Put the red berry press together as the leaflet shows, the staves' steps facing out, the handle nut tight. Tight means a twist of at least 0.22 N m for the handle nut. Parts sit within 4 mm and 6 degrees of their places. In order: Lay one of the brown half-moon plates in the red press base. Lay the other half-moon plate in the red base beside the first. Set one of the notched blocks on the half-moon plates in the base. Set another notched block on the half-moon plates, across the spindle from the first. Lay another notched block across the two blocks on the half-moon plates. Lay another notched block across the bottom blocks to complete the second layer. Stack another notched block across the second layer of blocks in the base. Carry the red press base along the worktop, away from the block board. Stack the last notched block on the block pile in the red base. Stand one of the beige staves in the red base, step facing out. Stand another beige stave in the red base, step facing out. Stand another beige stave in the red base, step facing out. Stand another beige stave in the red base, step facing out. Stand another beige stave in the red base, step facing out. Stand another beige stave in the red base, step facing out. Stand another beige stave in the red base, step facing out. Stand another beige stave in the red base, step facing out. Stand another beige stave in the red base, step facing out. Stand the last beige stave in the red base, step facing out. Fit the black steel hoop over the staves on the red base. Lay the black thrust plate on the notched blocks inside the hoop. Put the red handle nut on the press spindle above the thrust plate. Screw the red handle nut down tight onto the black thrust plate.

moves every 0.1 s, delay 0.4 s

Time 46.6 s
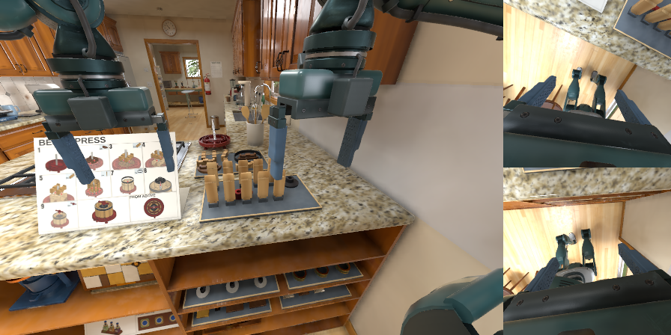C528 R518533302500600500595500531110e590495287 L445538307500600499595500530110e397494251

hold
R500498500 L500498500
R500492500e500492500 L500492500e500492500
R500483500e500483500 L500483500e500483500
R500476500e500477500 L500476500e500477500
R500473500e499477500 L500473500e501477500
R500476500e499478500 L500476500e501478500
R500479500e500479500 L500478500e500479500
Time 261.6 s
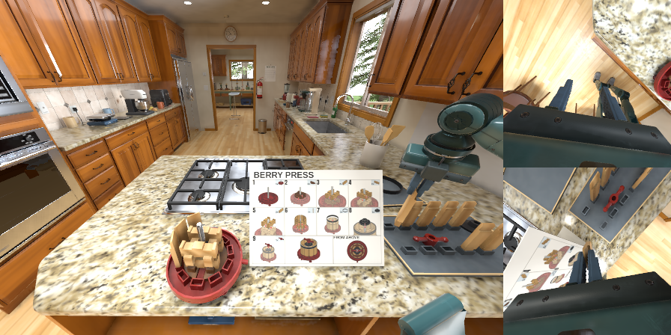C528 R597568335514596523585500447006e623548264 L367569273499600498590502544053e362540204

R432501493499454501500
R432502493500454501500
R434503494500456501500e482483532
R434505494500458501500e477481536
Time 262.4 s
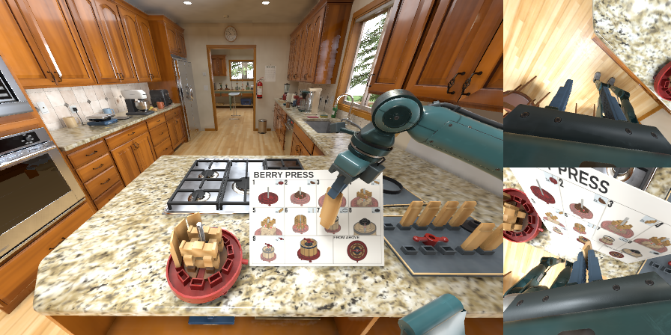C528 R544568331484597520578500563006e616540283 L367568273499600498590502544053e362540204

R435507506500471501500
R437508511500479501500e447492534
R437508516500487501500e442492530
R439509521500494500500e442496525
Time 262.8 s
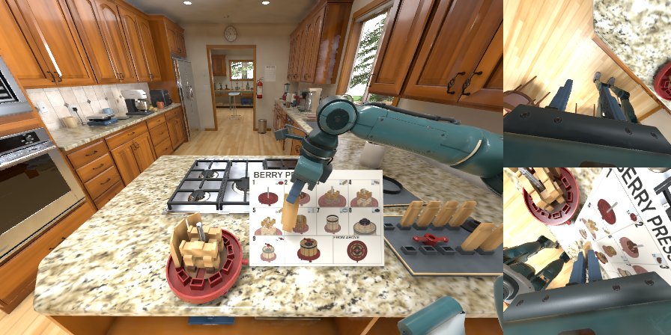C528 R513571330475597506528501596006e597532304 L367569273499600498590502544053e362540204

R442512525e442501520
R445518527e445505515
R451522526501501501500
R460524519
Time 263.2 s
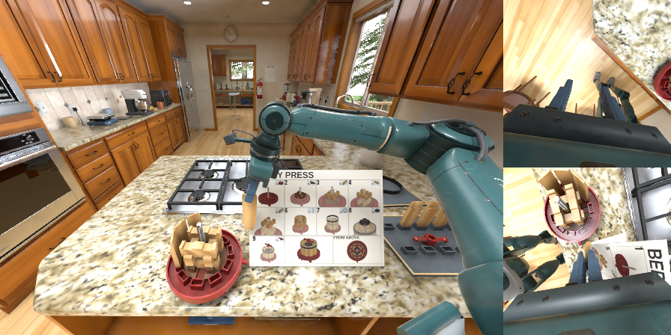C528 R490574335474597500506501600006e580529315 L367569273499600498590502544053e362540204

R471524509
R482521498
R491516491
R497509493
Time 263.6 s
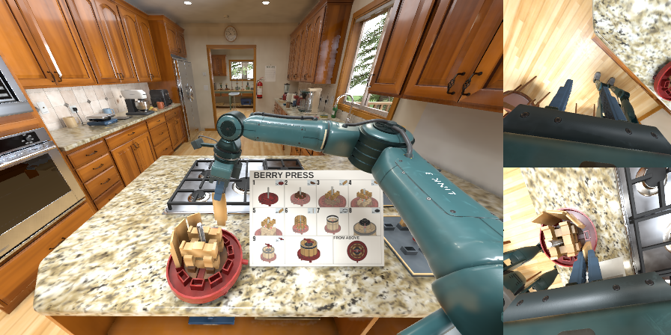C528 R468582345474597500506502600006e557531322 L367569273499600498590502544053e362540204

R499503497
hold
R500500500
hold
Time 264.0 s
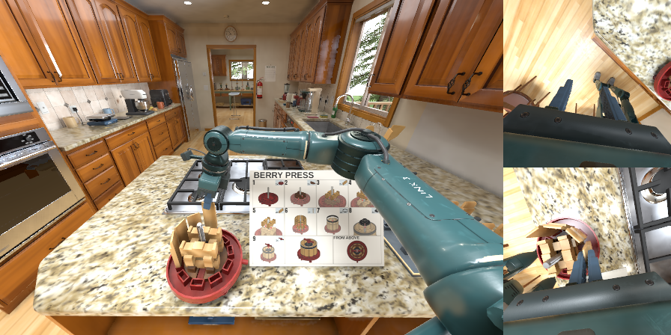C528 R461590343474597500506501600006e549535323 L367569273499600498590502544053e362540204

R500503499501500499500
R500507498
R500509498501500499500
R500509499
R500509499
R500510500
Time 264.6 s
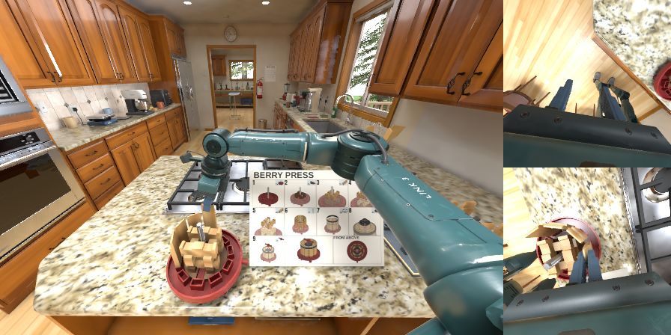C528 R461591343475597501506500600006e549536323 L367569273499600498590502544053e362540204

R500510501e500501500
R500509501
R500504500
hold
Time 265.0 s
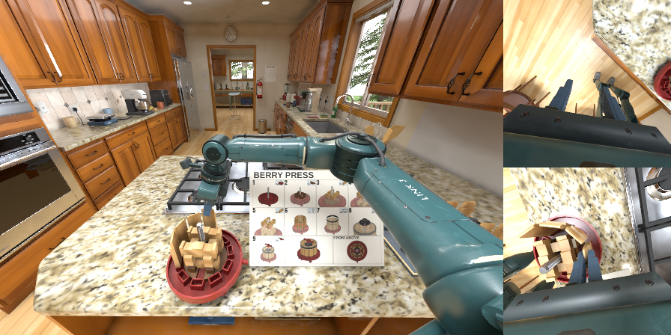C528 R461595342475597502506500600006e548537323 L367569273499600498590502544053e362540204

hold
R500501500500500500510
hold
hold
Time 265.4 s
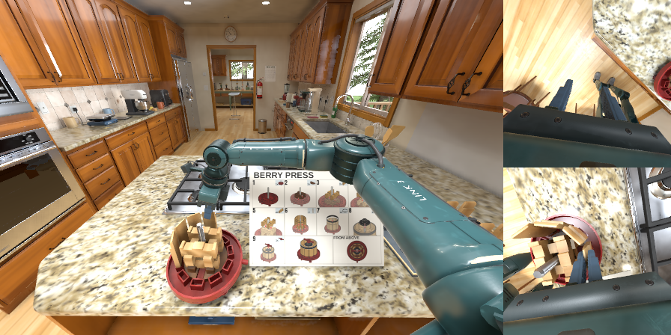C528 R461598342475597502506500600006e548538323 L367569273499600498590502544053e362540204

hold
R500498500
R500489500
R501479500
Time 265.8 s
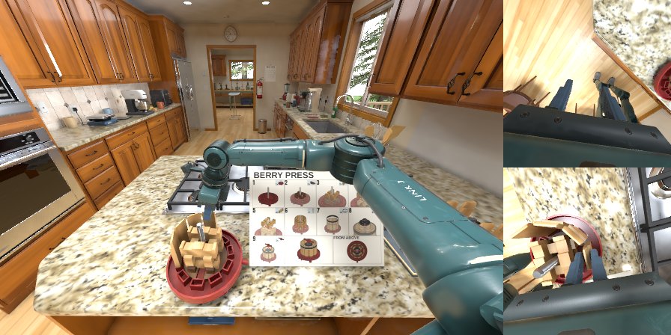C528 R461598342475597502506500600016e548538323 L367569273499600498590502544053e362540204

R504475500
R510477499
R526478500500500499500
R543479500499500498500e536489495
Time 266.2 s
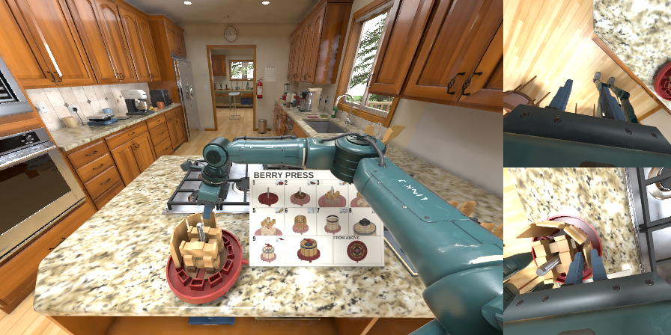C528 R461595342475597502506500600016e548537323 L367569273499600498590502544053e362540204

R556480500499500497500e547489491
R562484500499500496500e550493488
R565487500499499495500e549496485
R567489501499499494503e548499482
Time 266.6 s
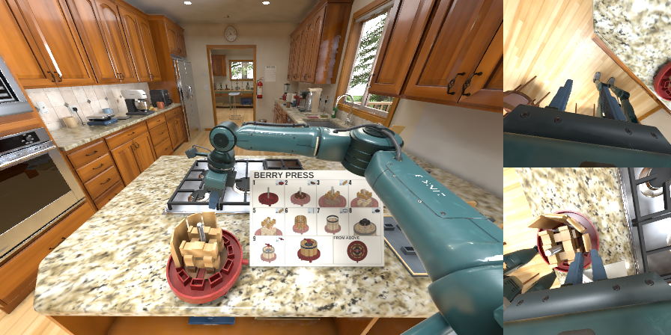C528 R469585342476597502506499600016e554533322 L367569273499600498590502544053e362540204

R567491501499499494500e546500479
R568492501499499494500
R569493501499499493500
R569494502499499492503
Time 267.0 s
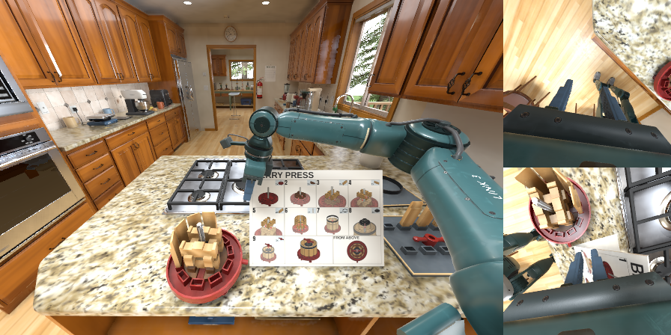C528 R495578343481598501506500600016e574530317 L367569273499600498590502544053e362540204

R567496503500499492500
R568497504500499492500
R568498504499499492500e527505473
R569499504499499493504
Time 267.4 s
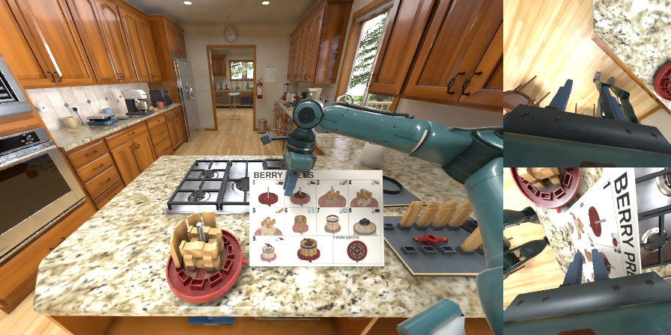C528 R528574343492600500504500600022e596532305 L367569273499600498590502544053e362540204

R569500505500499493500
R568501505500499492503
R568503506500499492500
R568504507500500492500
